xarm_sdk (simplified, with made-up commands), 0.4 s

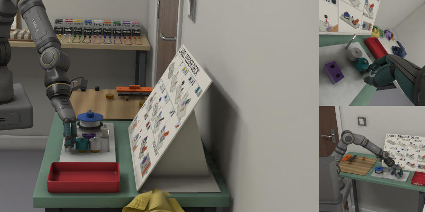R 212 -477 39, 0 0 -100, 0 -100 0, 11, tips 12 27 104, 20 50 106, 5 51 105. Base. Camera -42 -1750 541, 35 89 -29, 93 -35 5
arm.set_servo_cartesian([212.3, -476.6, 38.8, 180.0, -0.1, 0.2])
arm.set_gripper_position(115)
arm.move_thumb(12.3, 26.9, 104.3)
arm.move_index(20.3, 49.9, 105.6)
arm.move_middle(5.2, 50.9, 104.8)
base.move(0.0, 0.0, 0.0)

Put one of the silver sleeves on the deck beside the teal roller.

arm.set_servo_cartesian([212.1, -476.7, 38.4, 180.0, -0.1, 0.2])
arm.set_gripper_position(217)
arm.move_thumb(12.3, 20.3, 104.3)
arm.move_index(20.5, 57.9, 105.7)
arm.move_middle(5.1, 58.3, 104.9)
base.move(0.0, 0.1, 0.0)
